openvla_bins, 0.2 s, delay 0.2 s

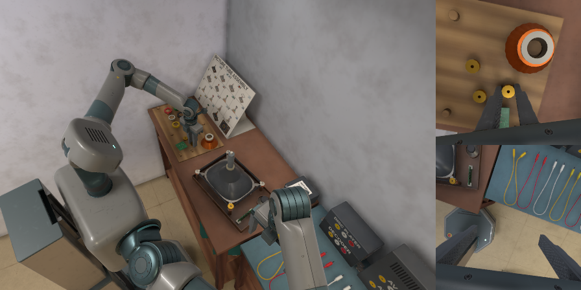R 147 293 759, -2 65 76, 63 60 -50, 128. L -138 -11 1472, -2 64 77, 72 54 -44, 25. Base. Camera 1144, 2 -65 -76

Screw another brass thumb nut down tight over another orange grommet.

128 128 128 128 128 128 255 138 117 108 128 119 117 29 128 128 128
